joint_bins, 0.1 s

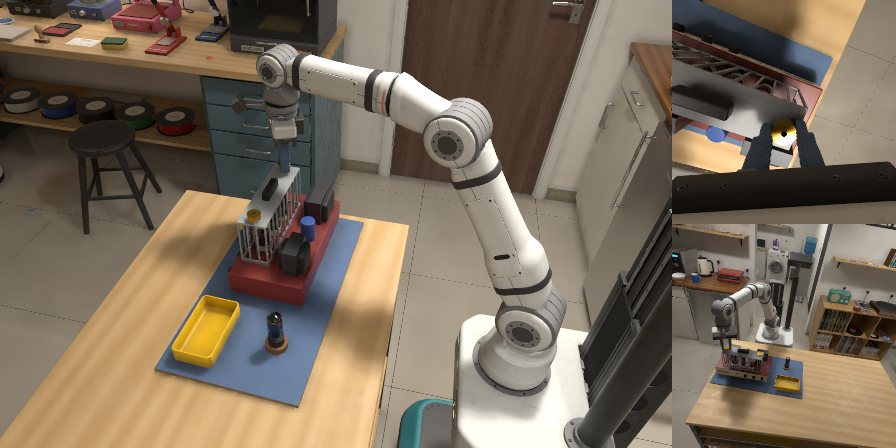R joints 19 27 64 0 89 -42, 614 -191 1055, 0 0 -100, 39 -92 0, 25. Torso joints 339. Base. Camera 314 731 1698, 14 -75 -65, -98 -21 2

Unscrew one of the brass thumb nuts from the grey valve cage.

128 127 129 129 127 89 32 128 128 128 128
